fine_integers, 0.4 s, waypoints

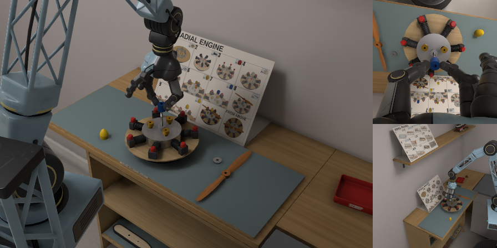R 552 -134 1091, 1 5 -100, 28 96 5, 20, tips 0 -23 176, 30 106 170, 0 21 178, -30 106 171. Base. Camera -526 -553 1844, 77 24 -59, 31 -95 1
55244,-13401,109091,4402,31030,802,1988,0,-2255,17603,3034,10640,16990,0,2062,17798,-3034,10579,17073,0,0,0

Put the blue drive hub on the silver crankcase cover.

55239,-13270,108053,4406,31041,488,531,0,-1810,17481,3034,10605,17011,0,1363,17590,-3034,10571,17080,2,-2,0
